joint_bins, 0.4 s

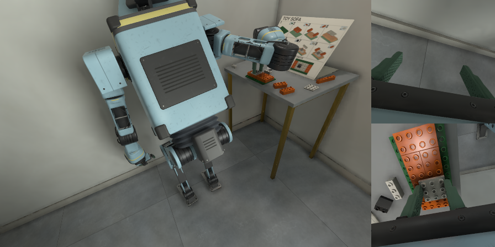R joints -43 24 80 131 78 -93 -22, 69 -570 768, 1 0 -100, 4 100 0, 41. L joints 29 8 -1 31 -72 20 -101, 291 286 236, 49 -22 -84, -8 -97 22, 110. Torso joints 295. Base. Camera -682 204 1251, 74 -23 -63, -43 -89 -18

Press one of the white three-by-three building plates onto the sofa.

130 128 122 126 124 131 127 3 127 128 127 130 127 127 130 255 128 128 128 128
